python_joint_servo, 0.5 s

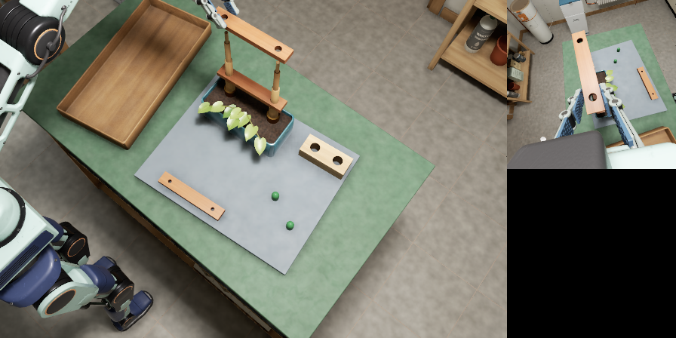R joints -3 54 4 31 138 -95 -92, 698 -119 431, 4 -61 -79, -100 -8 1, 35. Torso joints 452. Base. Camera 181 -638 1276, 29 24 -93, 64 -76 0
arm.servo_j([-0.060, 0.945, 0.074, 0.549, 2.415, -1.650, -1.607])
arm.gripper.move(0.035)
torso.move(0.452)
base.move(0.000, 0.000, 0.000)

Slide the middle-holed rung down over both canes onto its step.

arm.servo_j([-0.067, 0.917, 0.028, 0.791, 2.451, -1.469, -1.491])
arm.gripper.move(0.000)
